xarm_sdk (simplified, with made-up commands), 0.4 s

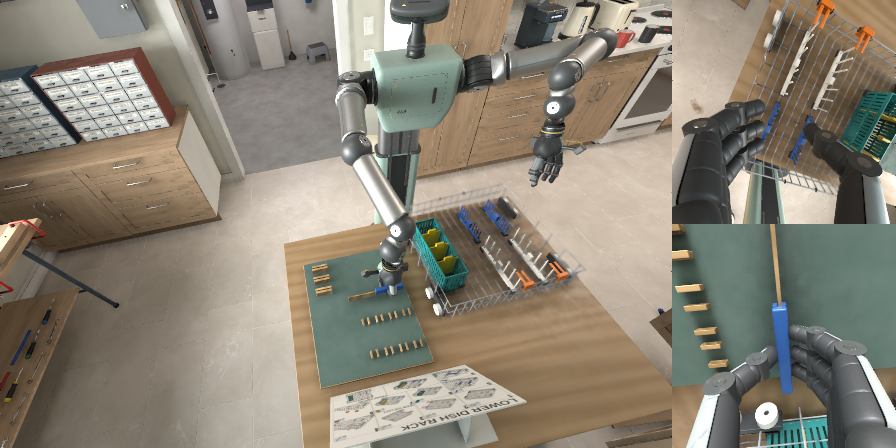R 676 -190 54, -4 -1 -100, -99 -12 4, 8, tips 0 -14 145, 23 12 146, 0 13 146, -23 12 147. L 473 344 300, 28 1 -96, 48 -87 13, 40, tips 0 30 145, 23 -28 147, 0 -28 147, -23 -28 147. Base. Camera 1203 -324 1014, -66 -3 -75, 7 99 -10
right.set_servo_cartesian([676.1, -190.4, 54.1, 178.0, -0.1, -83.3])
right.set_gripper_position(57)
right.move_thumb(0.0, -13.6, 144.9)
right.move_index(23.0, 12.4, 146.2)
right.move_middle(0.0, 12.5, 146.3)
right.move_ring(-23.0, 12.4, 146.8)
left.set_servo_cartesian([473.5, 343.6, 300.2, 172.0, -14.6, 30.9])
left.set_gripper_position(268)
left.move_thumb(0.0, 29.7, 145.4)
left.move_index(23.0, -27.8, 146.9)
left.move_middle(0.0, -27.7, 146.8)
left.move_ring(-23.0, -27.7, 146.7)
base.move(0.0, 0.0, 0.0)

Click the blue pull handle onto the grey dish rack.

right.set_servo_cartesian([676.1, -189.9, 89.1, 178.0, -0.1, -83.3])
right.set_gripper_position(0)
right.move_thumb(0.0, 11.4, 130.4)
right.move_index(23.0, -0.7, 140.1)
right.move_middle(0.0, -0.7, 140.1)
right.move_ring(-23.0, -1.8, 140.5)
left.set_servo_cartesian([473.7, 343.5, 300.2, 172.1, -14.6, 30.9])
left.set_gripper_position(269)
left.move_thumb(0.0, 29.8, 145.4)
left.move_index(23.0, -28.1, 147.0)
left.move_middle(0.0, -27.8, 146.7)
left.move_ring(-23.0, -27.8, 146.6)
